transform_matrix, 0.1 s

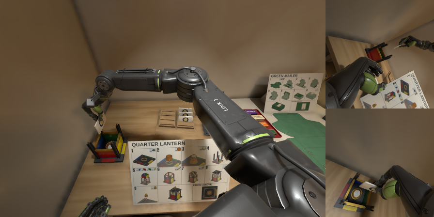R 585 53 265, -1 0 -100, 57 82 -1, 0, tips 14 37 125, 23 50 125, 6 53 124, -10 43 56, -22 42 51. L 273 100 151, 42 -90 8, -88 -39 26, 26, tips 15 -27 124, 21 -67 125, 4 -67 126, -12 -68 122, -27 -70 109. Base. Camera 97 -37 679, 67 -34 -66, -45 -89 0
right matrix: -0.822 0.569 -0.007 0.585 0.569 0.822 -0.002 0.053 0.004 -0.006 -1.000 0.265; gripper: 0.000; thumb: 0.014 0.037 0.125; index: 0.023 0.050 0.125; middle: 0.006 0.053 0.124; ring: -0.010 0.043 0.056; little: -0.022 0.042 0.051
left matrix: 0.204 -0.884 0.420 0.273 0.184 -0.387 -0.903 0.100 0.962 0.261 0.084 0.151; gripper: 0.026; thumb: 0.015 -0.027 0.124; index: 0.021 -0.067 0.125; middle: 0.004 -0.067 0.126; ring: -0.012 -0.068 0.122; little: -0.027 -0.070 0.109
base: 0.000 0.000 0.000

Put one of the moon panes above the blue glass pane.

right matrix: -0.890 0.457 -0.004 0.591 0.457 0.890 0.004 0.095 0.006 0.002 -1.000 0.268; thumb: 0.017 0.054 0.119; index: 0.022 0.044 0.123; middle: 0.006 0.046 0.121; ring: -0.011 0.044 0.055
left matrix: 0.202 -0.885 0.420 0.273 0.183 -0.387 -0.904 0.100 0.962 0.260 0.083 0.151; gripper: 0.025; index: 0.021 -0.067 0.126; ring: -0.012 -0.067 0.122
